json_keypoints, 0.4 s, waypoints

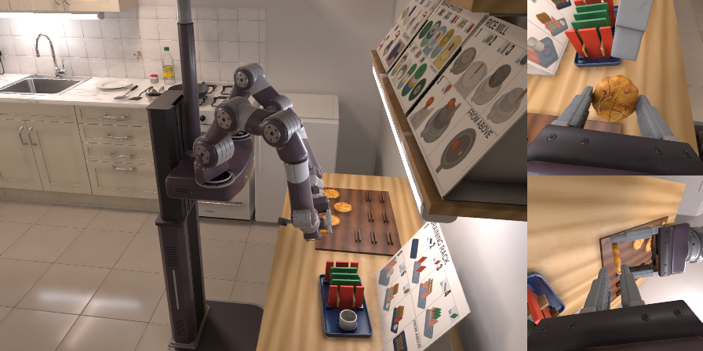R 405 -187 145, 19 70 -69, -17 72 68, 20. L 415 -127 101, 16 -72 -68, -97 2 -25, 69. Base. Camera 384 -1429 998, -11 88 -46, 99 13 0
{"right": {"points": [381.5, -270.4, 227.9, 407.9, -200.7, 131.8, 401.3, -172.4, 158.7]}, "left": {"points": [395.9, -41.1, 182.7, 372.0, -125.9, 90.0, 457.9, -127.9, 112.1]}, "base": [0.0, 0.0, 0.000]}

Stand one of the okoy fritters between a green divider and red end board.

{"right": {"points": [388.4, -235.2, 200.6, 414.7, -165.4, 104.5, 408.1, -137.1, 131.4]}, "left": {"points": [396.0, -40.8, 182.6, 372.4, -125.7, 90.0, 457.6, -127.6, 111.9]}}
